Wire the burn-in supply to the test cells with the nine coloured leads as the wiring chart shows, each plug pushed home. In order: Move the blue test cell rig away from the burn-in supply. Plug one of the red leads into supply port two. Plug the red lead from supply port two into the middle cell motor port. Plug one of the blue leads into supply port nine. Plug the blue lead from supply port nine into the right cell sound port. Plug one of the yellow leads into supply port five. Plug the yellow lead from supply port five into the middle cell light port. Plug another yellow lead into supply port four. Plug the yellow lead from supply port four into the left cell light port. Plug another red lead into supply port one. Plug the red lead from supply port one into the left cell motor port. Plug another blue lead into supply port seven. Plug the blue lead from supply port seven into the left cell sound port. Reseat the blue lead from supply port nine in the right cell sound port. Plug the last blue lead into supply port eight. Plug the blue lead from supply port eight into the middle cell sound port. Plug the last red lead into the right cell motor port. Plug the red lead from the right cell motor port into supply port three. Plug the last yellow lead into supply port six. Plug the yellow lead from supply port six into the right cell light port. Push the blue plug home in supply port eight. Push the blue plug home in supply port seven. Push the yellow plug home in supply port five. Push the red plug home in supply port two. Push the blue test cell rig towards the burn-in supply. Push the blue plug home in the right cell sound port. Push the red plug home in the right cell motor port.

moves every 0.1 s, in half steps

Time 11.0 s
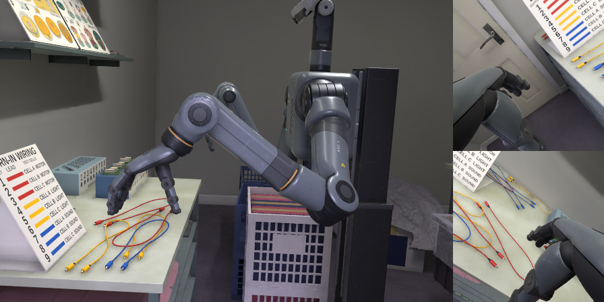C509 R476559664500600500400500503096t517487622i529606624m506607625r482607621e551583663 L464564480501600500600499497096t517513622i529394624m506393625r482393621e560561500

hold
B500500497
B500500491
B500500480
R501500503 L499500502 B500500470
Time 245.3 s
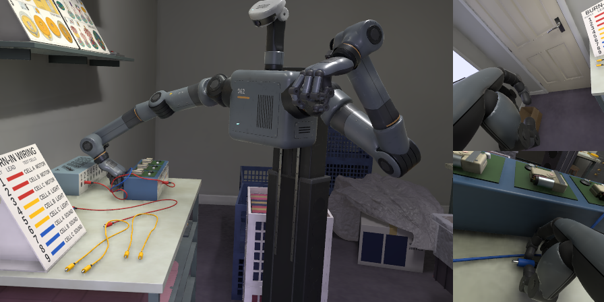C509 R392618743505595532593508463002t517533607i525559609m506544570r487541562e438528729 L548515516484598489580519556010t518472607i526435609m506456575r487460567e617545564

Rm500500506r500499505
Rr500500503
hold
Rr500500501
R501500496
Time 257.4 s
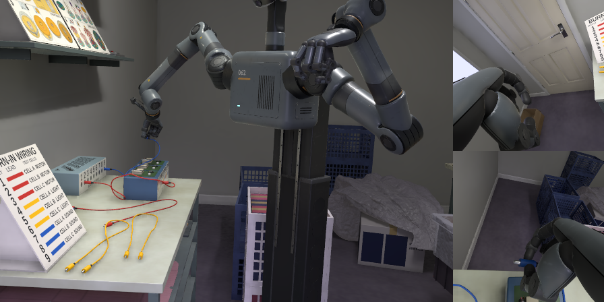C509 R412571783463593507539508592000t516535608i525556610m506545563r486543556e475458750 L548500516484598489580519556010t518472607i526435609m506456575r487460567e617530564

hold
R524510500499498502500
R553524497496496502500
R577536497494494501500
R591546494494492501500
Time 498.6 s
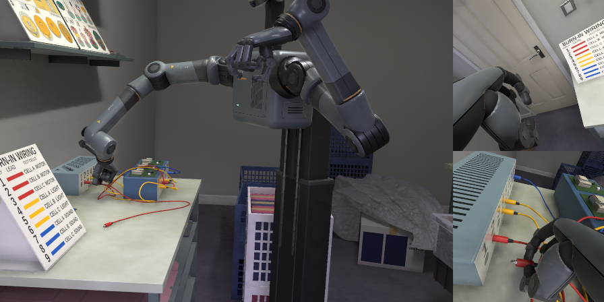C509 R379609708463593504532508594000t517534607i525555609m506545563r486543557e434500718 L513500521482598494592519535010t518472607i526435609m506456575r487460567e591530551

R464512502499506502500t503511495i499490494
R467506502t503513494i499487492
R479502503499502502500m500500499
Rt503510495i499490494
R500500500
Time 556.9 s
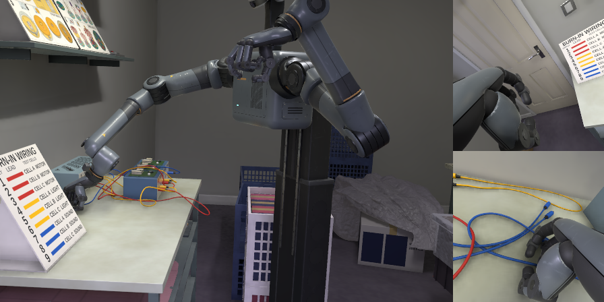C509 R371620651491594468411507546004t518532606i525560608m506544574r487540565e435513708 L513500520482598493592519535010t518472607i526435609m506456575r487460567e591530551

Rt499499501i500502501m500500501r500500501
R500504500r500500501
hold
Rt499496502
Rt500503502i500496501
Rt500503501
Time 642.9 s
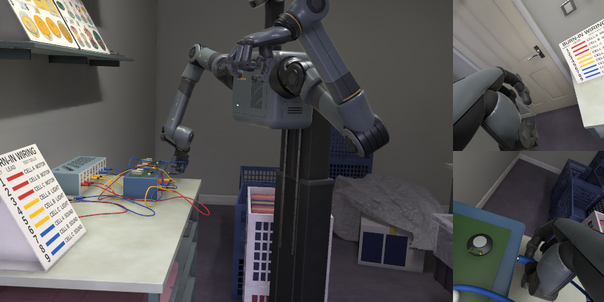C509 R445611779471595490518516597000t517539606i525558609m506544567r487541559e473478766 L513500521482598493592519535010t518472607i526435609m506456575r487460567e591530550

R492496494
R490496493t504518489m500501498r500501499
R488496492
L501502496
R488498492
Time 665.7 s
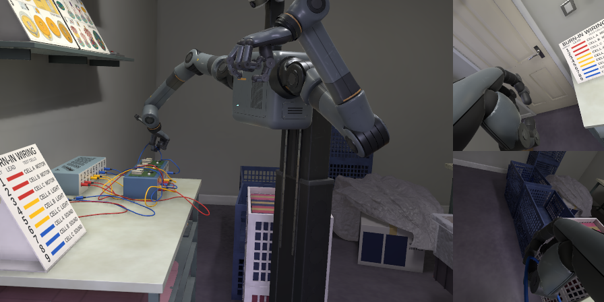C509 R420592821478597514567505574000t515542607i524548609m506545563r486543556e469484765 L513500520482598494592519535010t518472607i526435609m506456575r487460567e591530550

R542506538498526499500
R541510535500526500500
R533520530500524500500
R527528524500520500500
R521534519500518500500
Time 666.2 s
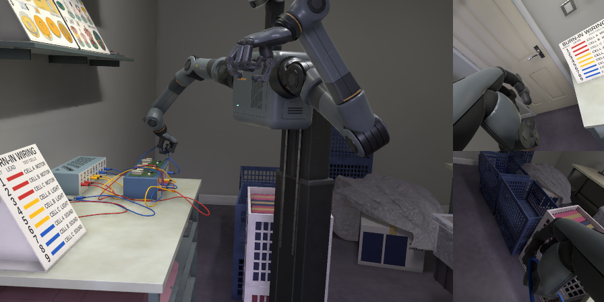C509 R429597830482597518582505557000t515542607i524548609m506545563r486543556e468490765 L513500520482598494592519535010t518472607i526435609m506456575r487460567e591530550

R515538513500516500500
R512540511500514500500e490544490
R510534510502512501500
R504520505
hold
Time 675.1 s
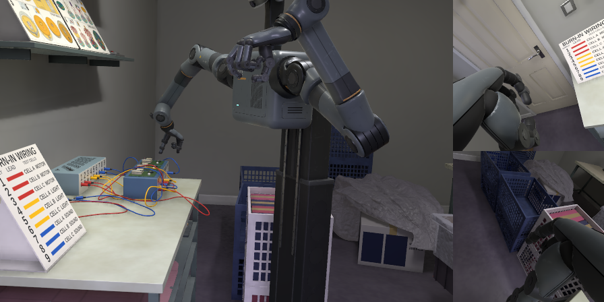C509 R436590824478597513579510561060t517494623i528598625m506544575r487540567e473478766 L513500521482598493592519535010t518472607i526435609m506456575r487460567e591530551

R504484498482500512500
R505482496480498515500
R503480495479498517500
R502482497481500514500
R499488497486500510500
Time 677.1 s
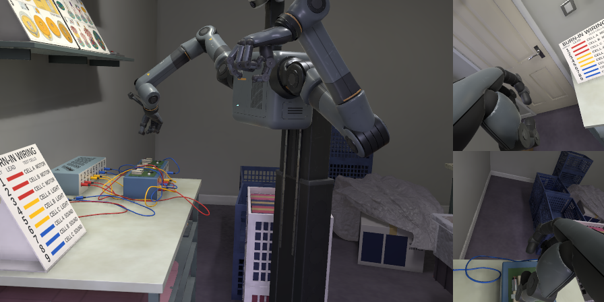C509 R413565768467594508542507591016t517524608i526568609m506544575r487540567e480460762 L513500521482598493592519535010t518472607i526435609m506456575r487460567e591531550

R449498383500482500500t500501500
R449498383500482500500t500502500
R449498383500482500500t500503500
R451498384500482500500t500502499i500497499m500500499
R449500383499480502500t500501500i500500501m500499500
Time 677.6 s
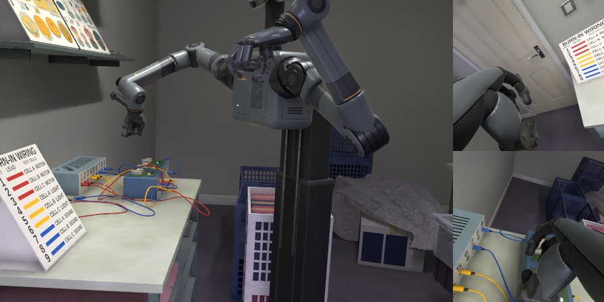C509 R399564736466594502525507596011t517526607i526564608m506544575r487540567e468476762 L513500521482598493592519535010t518472607i526435609m506456575r487460567e591531550

R449502383499480502500t500501499i500498499
R451506384500482500500t500501500i500501500e433570459
R449518387500482500500i500501500e433570449
R447532389500482500500
R448550399500482500500
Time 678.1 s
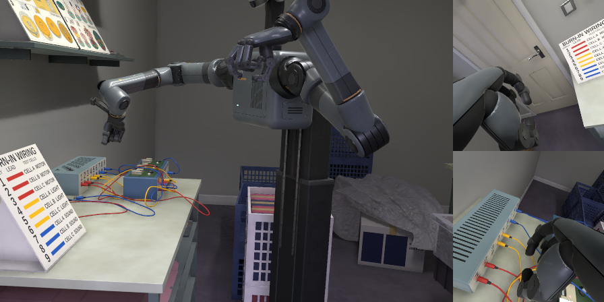C509 R385569705467594496508507599010t517527607i526565609m506543575r487540567e450497750 L513500520482598493592519535010t518472607i526435609m506456575r487460567e591531551

R448564409499484502500
R451576416499486502500
R456586426500486500500
R466594447500486500500 L500500500
R479596474499486502500m500501500
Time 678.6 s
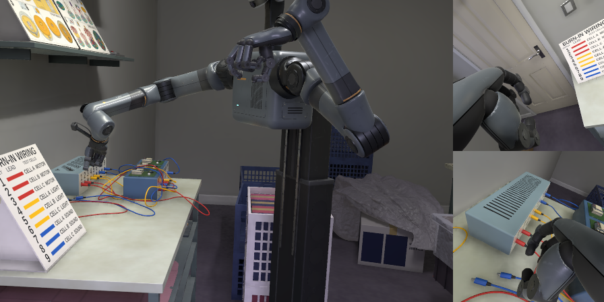C509 R373592685468594492495507600010t517527607i526565609m506543575r487540567e440514729 L513500520482598493592519535010t518472607i526435609m506456575r487460567e591530551

R493596500499488502500
R502594518500490500500
R504580522500492500500
R505562518
R503532509500498500500
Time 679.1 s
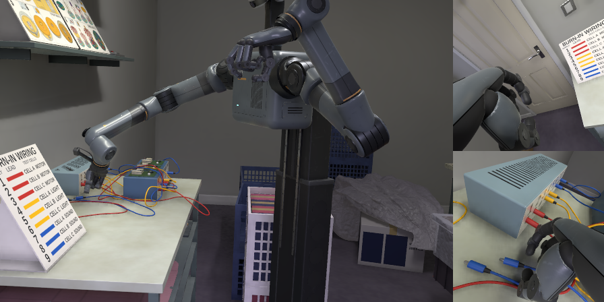C509 R373612688469595490488507599011t517528607i526565609m506544575r487540567e442523725 L513500521482598493592519535010t518472607i526435609m506456575r487460567e591530551

R502512504
hold
hold
hold
hold
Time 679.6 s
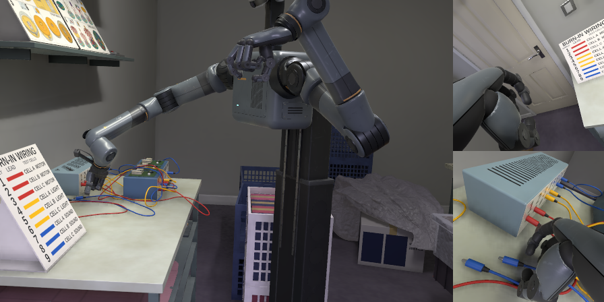C509 R373613688469595490488507599011t517527607i526565609m506544575r487540567e442523725 L513500521482598493592519535010t518472607i526435609m506456575r487460567e591530551

R486506500500506500500
R474514499500510500500
R475518495500510500500
R482520498500506500500
R493516500
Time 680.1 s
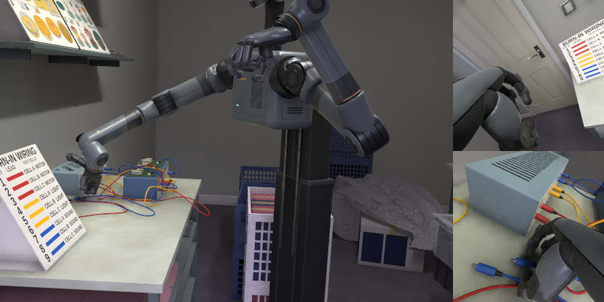C509 R368617688469595492495507600011t517527607i526565609m506544575r487540567e441526717 L513500520482598494592519535010t518472607i526435609m506456575r487460567e591530551

R499514502
R502510501
hold
hold
Rt500503500i500497500
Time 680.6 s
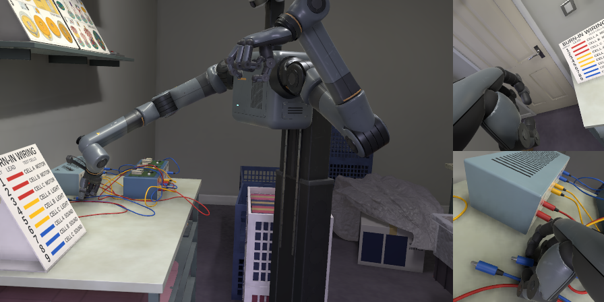C509 R368619688469595492495507600011t517527607i526565609m506544575r487540567e441527716 L513500520482598494592519535010t518472607i526435609m506456575r487460567e591530551

Rt500505500i500495500
hold
Ri500495500
Ri500495500
Ri500495500
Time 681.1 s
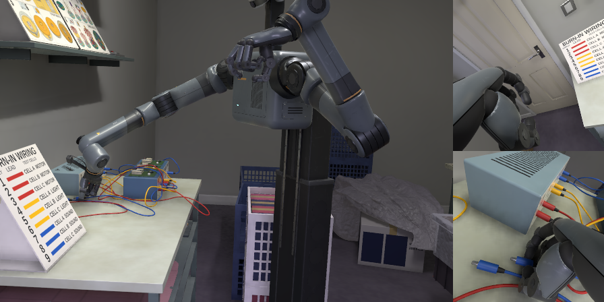C509 R368619688469595492495507600003t518532607i525558609m506544575r487540567e441527716 L513500520482598494592519535010t518472607i526435609m506456575r487460567e591531551

Rt500502500i500495500
Rt500500499i500499499
R500500500t500503499i500496498m500500498r500500498
Rt500505498i500496497m500500497r500500497
hold
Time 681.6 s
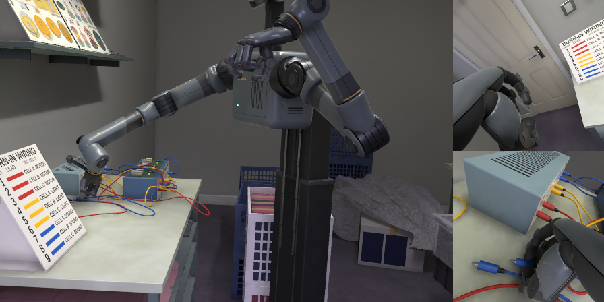C509 R368619688469595492495507600001t517532607i525555608m506544573r487540564e441527716 L513500520482598494592519535010t518472607i526435609m506456575r487460567e591531551

Rm500500497r500500497
Rm500500497r500500497
Rm500500497
Rm500500497r500500497
Rt501505499i500495498m500500497
Rt501509497i499491496m500500497r500501498
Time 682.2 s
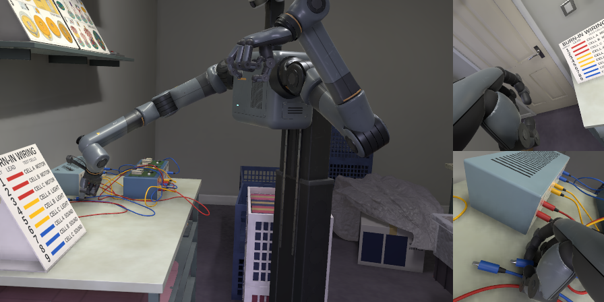C509 R368618688469595492495507600000t517533607i525555608m506544568r487540560e441527716 L513500520482598494592519535010t518472607i526435609m506456575r487460567e591530551

Rt502513494i499488493m500500497
Rt502513494i499488493m500500497r500501498
R500498500t503514494i499488492r500501498
R500490500
R500478500t503511495i499489493m500501499r500501499
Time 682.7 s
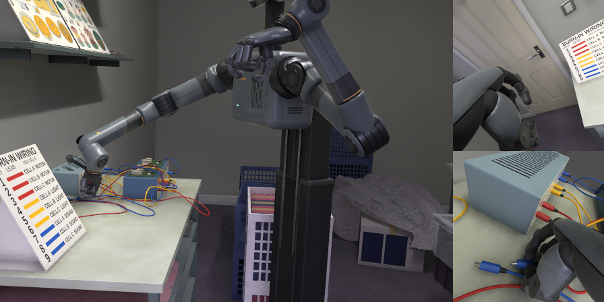C509 R368618688469595492495507600000t515534607i525554609m506544564r487542557e441526716 L513500520482598494592519535010t518472607i526435609m506456575r487460567e591531551

R500462500t503507497i500492496r500501499
R501446498499502502500t503506498i500494497
R506422492498504503500
R511400488499506504500i500493496
R517384497498510506500t502508496i499492495
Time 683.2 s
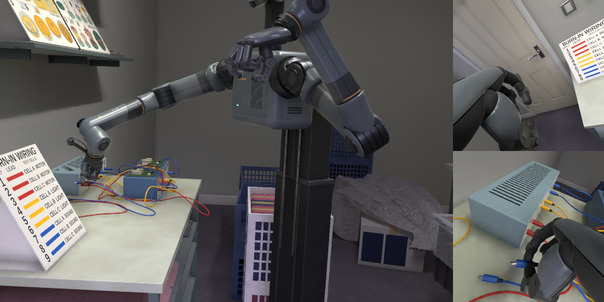C509 R369600686466594492497508600000t516534608i525554609m506545564r486543557e440518724 L513500521482598494592519535010t518472607i526435609m506456575r487460567e591530551

R523380513498512506500t502510495i499490494e504452551
R527390545499514504500t503511495
R530408576499516504500t503512495i499488493
R531420596498516503500t504513494i499487492
R531428604499516502500
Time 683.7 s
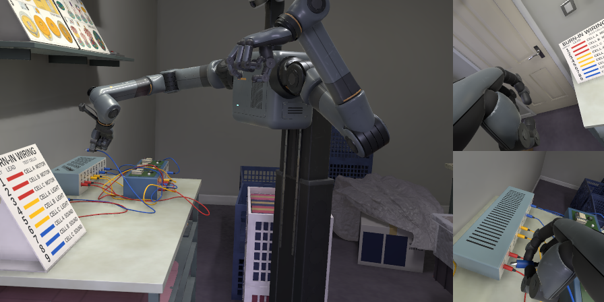C509 R377572701460591495509509599000t515534607i525554609m506545564r486543557e445503743 L513500520482598494592519535010t518472607i526435609m506456575r487460567e591531551

R530438612501516503500
R526450617499516502500
R520474623500514500500
R514496628501512498500t504512495i499489493
R508518629501510496500t503508497i499493496
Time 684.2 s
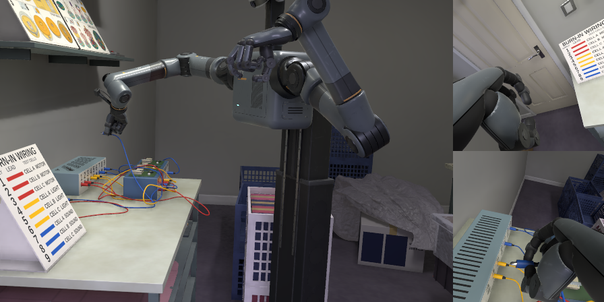C509 R383562733458591500522509597000t515534607i525554609m506545564r486543557e460486759 L513500520482598494592519535010t518472607i526435609m506456575r487460567e591531551

R504530629501508496500t503507497
R504536626501508496500 L500500500
R503540623501508496500t503508496i499492495 L500500500
R498560610499506494500t503510496i499491494
R493580592499504494500t503511495i499490493
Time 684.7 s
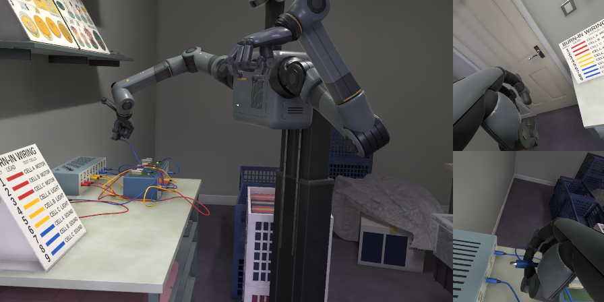C509 R383573766463593503529509595000t515534608i525554610m506545564r486543556e465483763 L513500520482598494592519535010t518472607i526435609m506456575r487460567e591531551

R490596564499502494500t504512494i499489492
R491604538t504514493i499487491
R496600517497500501500
R502592504496500502500
R504578501495500504500
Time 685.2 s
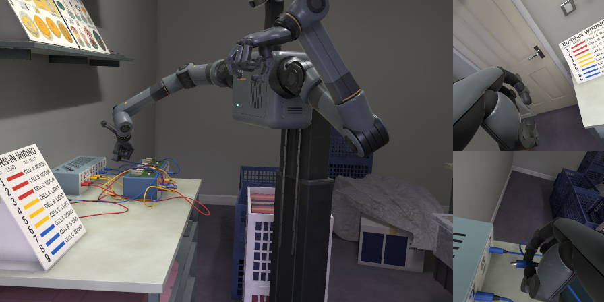C509 R381599777465594501531510595000t515534607i525554609m506545564r486543557e460500760 L513500521482598494592519535010t518472607i526435609m506456575r487460567e591531551

R504560498
R501534498
hold
Rt504511495i499490493
R499498497499500502500t503510496i499491495
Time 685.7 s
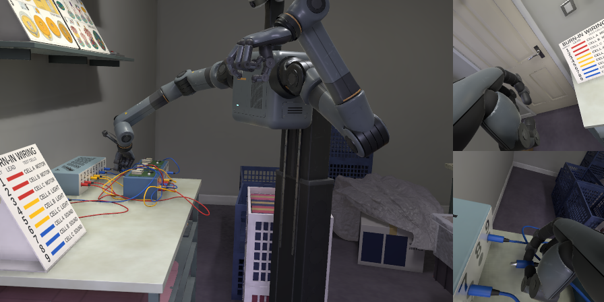C509 R382608777464593500531512594000t515534607i525553609m506545564r486543556e459506758 L513500521482598494592519535010t518472607i526435609m506456575r487460567e591531551

hold
Rt504510496
hold
hold
hold
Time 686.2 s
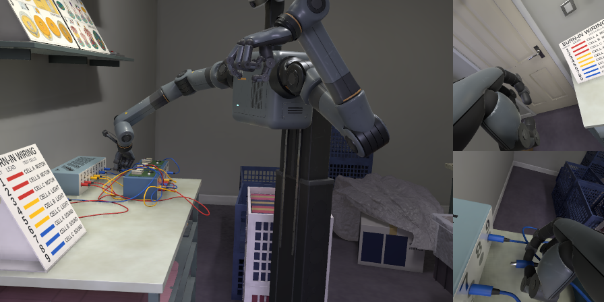C509 R381608777463593499531513594000t515534608i525554609m506545564r486543556e460506758 L513500521482598493592519535010t518472607i526435609m506456575r487460567e591531551

hold
hold
hold
hold
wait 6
R492504502500506500500
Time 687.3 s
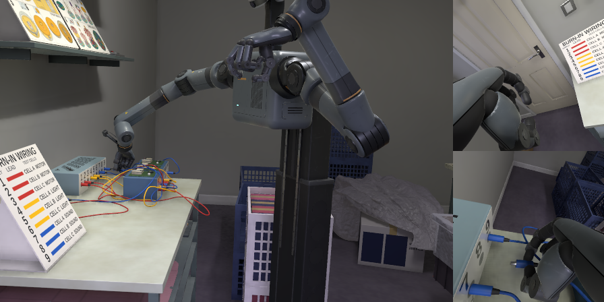C509 R382608777463593499531513594000t516534608i525554610m506545564r486543556e460506758 L513500521482598494592519535010t518472607i526435609m506456575r487460567e591531551

R479510503501512503500
R470514501501516503500
R467514502501518503500t503512495i499489493
R471508500501512503500t503513494i499488492
R478502500t504515493i499486491
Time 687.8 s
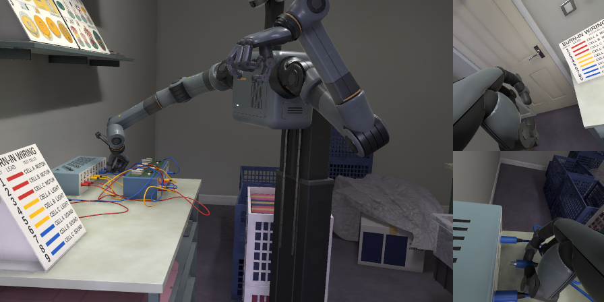C509 R374611777462592504542514589000t515534608i525554610m506545564r486543557e454514751 L513500521482598494592519535010t518472607i526435609m506456575r487460567e591531551

R487500501
R496500499500500500500t504513494i499488492
Rt503510495i499490493
Rt503507497i500493496
hold
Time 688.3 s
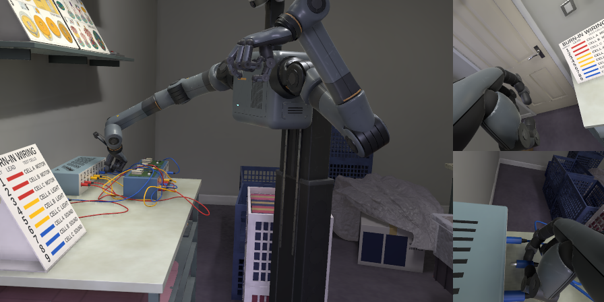C509 R372610778462592504543514589000t515534608i525554610m506545564r486543557e453515749 L513500521482598493592519535010t518472607i526435609m506456575r487460567e591531551

R496500499501500503500
R488500499
R483500496501498503500t503508497i499492495
R481502492t503509496i499491494
Rt503511495i499489493 L498500499
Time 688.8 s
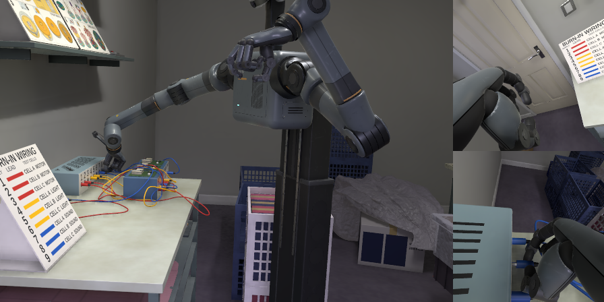C509 R370610778460591504542514590000t515534608i525554610m506545564r486543557e452516748 L513500521482598493592519535010t518472607i526435609m506456575r487460567e591530551

R492502494t504512494i499488492
Rt504513494i499487492
Rt504514493i499486491
hold
hold
R493502495499500494500
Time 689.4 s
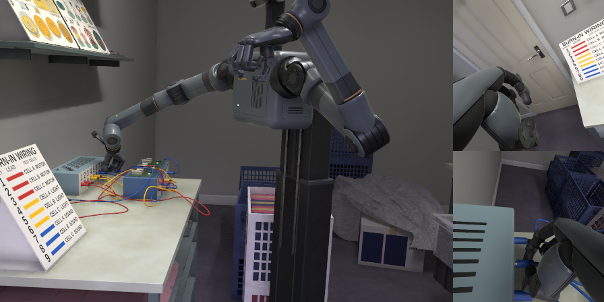C509 R370610777461592504542514589000t515535608i525554610m506545564r486543557e452517747 L513500521482598493592519535010t518472607i526435609m506456575r487460567e591531551

R492500494500500490500t506519489i499481486
R490500493t506521488i498479484
R487500494
R486500493
R484500491
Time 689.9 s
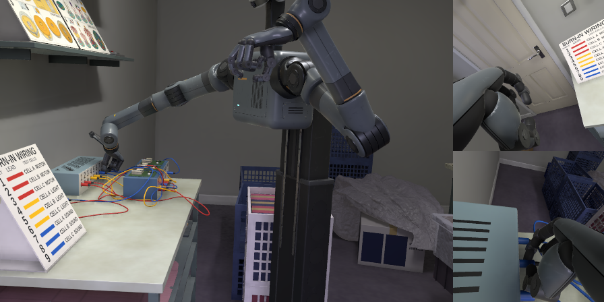C509 R369610778464593504543512589000t513537607i525554610m506545564r486543557e450518744 L513500521482598493592519535010t518472607i526435609m506456575r487460567e591531551

R485500490
hold
R496502495
R502502497
R504502498498498499500t507514492i499485489m500499502r500499502
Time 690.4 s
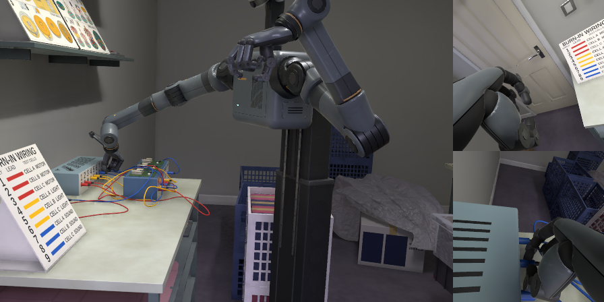C509 R369610778463593504543513589000t513537607i525554610m506545564r486543557e450517745 L513500521482598493592519535010t518472607i526435609m506456575r487460567e591530551

Rt505504497i500497495m500498507r500499505
R502502497t504496500i501506499m500499507r500497508 L500500500
Rt504495500i501507499m500499508r500498507
Rt503494501i501506500m500500507r500499505
R498502499t501494501m500500504r500500503
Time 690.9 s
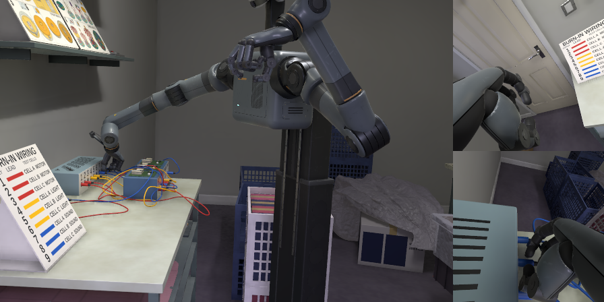C509 R369610777464593503542513590003t518533607i525562609m506543574r487540565e451517745 L513500520482598494592519535010t518472607i526435609m506456575r487460567e591530551

Ri500501500
Rt500495501i500499500
R498502499501498498500
R498502499501494498500
R499502497501486496500t499497501
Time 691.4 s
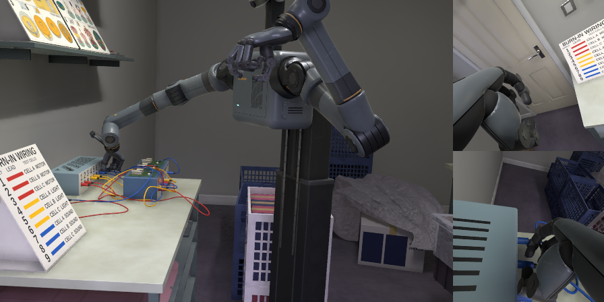C509 R369610778464593502539513591006t519530607i525561609m506544575r487540567e451517746 L513500521482598494592519535010t518472607i526435609m506456575r487460567e591530551

R502504497500478493500
R502504497500474493500t498499501
R503504499501474491500
R500504500500480493500t498500501
R500504500501488496500t498501500
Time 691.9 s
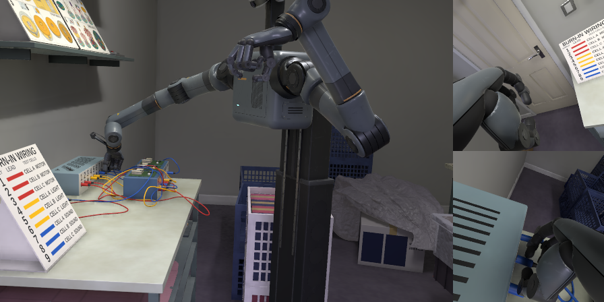C509 R370610777470595495521511597007t518529608i525561609m506544575r487540567e453515749 L513500520482598494592519535010t518472607i526435609m506456575r487460567e591530551

Ri500501501
Rt498501500
Rt499503499i500498500
Rt500505499i499495500
hold
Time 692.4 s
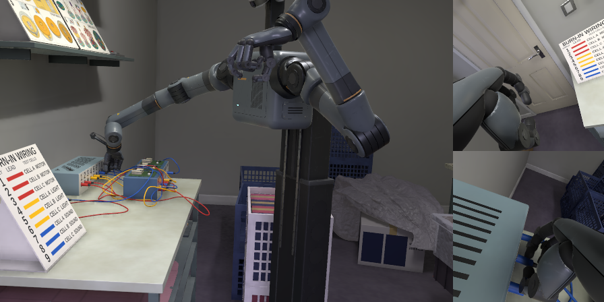C509 R370610776471596495520511597002t517533608i525558609m506544575r487540567e453515750 L513500520482598494592519535010t518472607i526435609m506456575r487460567e591530551

Rt501504500i500499500
Rt501499500i500499500
Rt501506497i499492496m500500499r500500499
Rt503514492i499484490m500500497r500500497
Rt503521488i498480486
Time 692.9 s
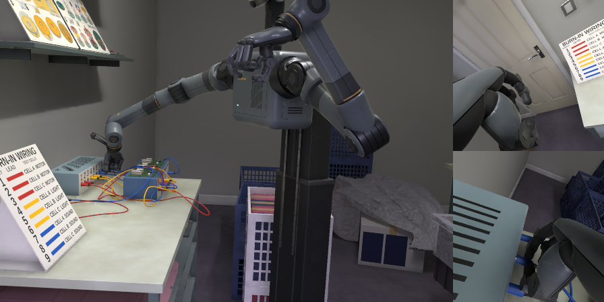C509 R370610777471596495520511597000t517535607i525556609m506544573r487540565e453515750 L513500521482598493592519535010t518472607i526435609m506456575r487460567e591530550

Rm500500497r500500497
Rt504519490m500500497r500500497
Rm500500497r500500497
Ri498480486m500500497r500500497
Rm500500497r500500497 L501500498
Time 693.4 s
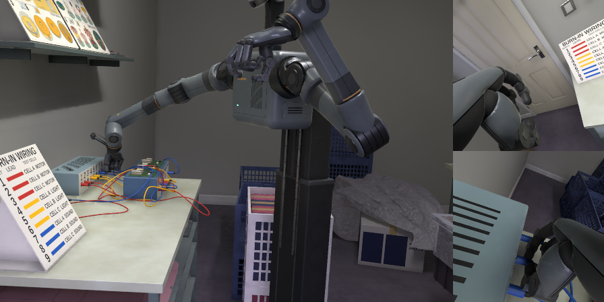C509 R370610777471596496520511597000t516536607i525556609m506544569r487540560e453515750 L513500521482598493592519535010t518472607i526435609m506456575r487460567e591530550

hold
R499498494t504519489m500500497r500501498
R497498493
R494496491 L501502498
R491496489m500501498r500501499
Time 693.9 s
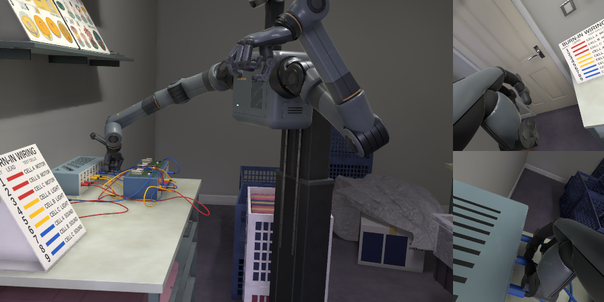C509 R370610777471596496521510597000t516537607i525556610m506544565r487541558e453515749 L513500521482598493592519535010t518472607i526435609m506456575r487460567e591531551

R489496488
R489496488
Rr500501499
hold
R489496488
hold
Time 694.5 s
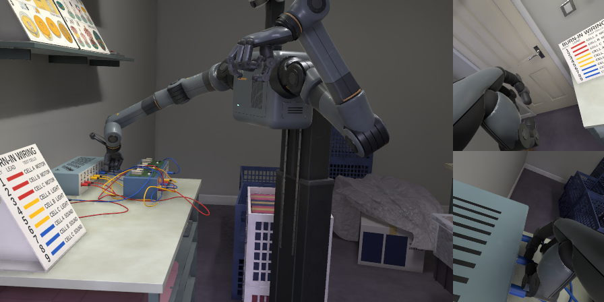C509 R370610777472596496521510597000t515537607i525557610m506545564r486543557e453515749 L513500521482598493592519535010t518472607i526435609m506456575r487460567e591531551

hold
hold
R480498486
R474496485
R475496483 L498502496
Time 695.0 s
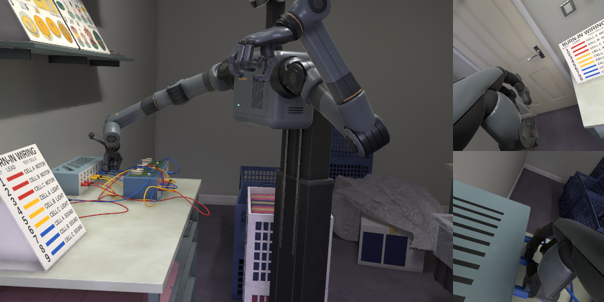C509 R369610777472596496522510597000t514538606i525557610m506545564r486543557e452516747 L513500521482598493592519535010t518472607i526435609m506456575r487460567e591531551

R480498484
R488498489
R497500493t505513493i499483489
R500500493t502505498i500494497
Rt500499500i500501500
